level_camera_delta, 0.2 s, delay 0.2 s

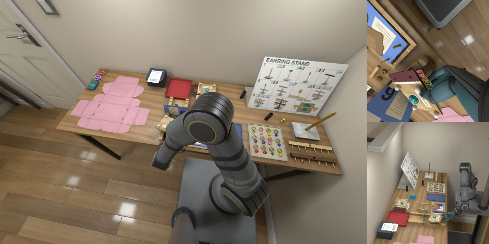R -63 643 304, 11 11 99, -13 99 -10, 9, tips 13 31 103, 18 52 105, 3 53 105. Base. Head 9 60. Camera 708, 0 86 50, 100 0 0

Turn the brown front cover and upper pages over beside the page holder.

R500507501501498496491t502518492i499489496m500495498 B500500500
